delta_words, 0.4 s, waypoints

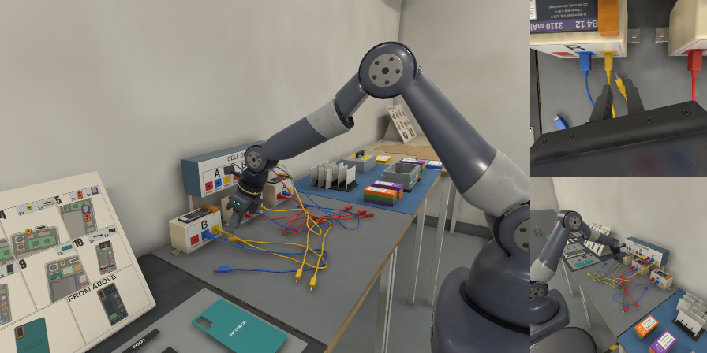R -101 361 753, -39 91 15, 36 0 93, 22. Base. Camera 410, -1 28 96, 100 4 0

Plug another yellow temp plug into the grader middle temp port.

R down 1 away 2 B500500500
